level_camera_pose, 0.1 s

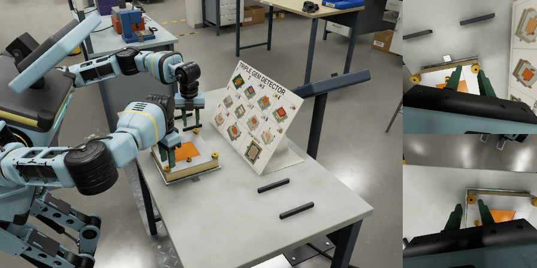R -145 651 850, 0 100 0, -64 0 77, 37. L -73 650 1088, -1 100 0, 100 1 -3, 37. Base. Camera 749, -3 54 84, 100 5 0
R464663462500600500436500577037 L482662522499600500600501497037 B500500500

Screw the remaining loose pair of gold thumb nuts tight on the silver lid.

R462665463500600500426500567037 L485663521500600499594501534037
